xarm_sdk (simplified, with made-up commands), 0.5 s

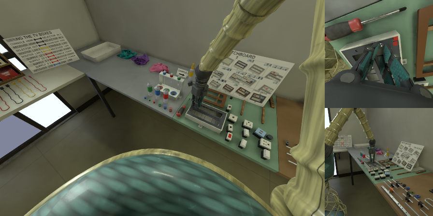R 650 -43 58, -10 -9 -99, 68 -74 0, 16. Base. Camera 122 23 602, 60 20 -77, 31 -95 0
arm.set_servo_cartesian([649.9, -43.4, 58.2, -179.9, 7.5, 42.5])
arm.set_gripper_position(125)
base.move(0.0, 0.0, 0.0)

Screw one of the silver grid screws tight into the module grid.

arm.set_servo_cartesian([655.0, -46.4, 55.8, -179.7, 7.8, 64.7])
arm.set_gripper_position(98)
